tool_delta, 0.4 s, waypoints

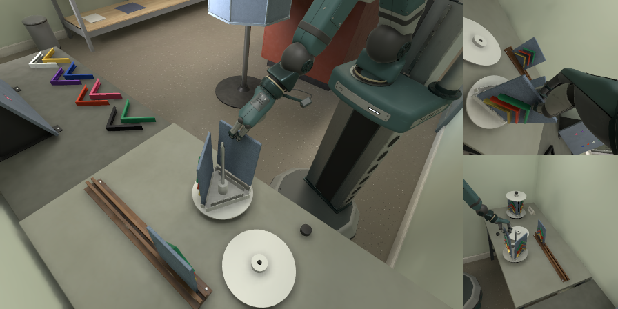R 34 462 478, -34 93 13, -62 -12 -78, 3, tips 15 37 124, 20 54 125, 5 55 124. Base. Camera 706, 2 75 66, 100 -3 0

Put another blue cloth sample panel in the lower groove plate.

R498502504500500500497t501517494i499488495m500495498 B500500500
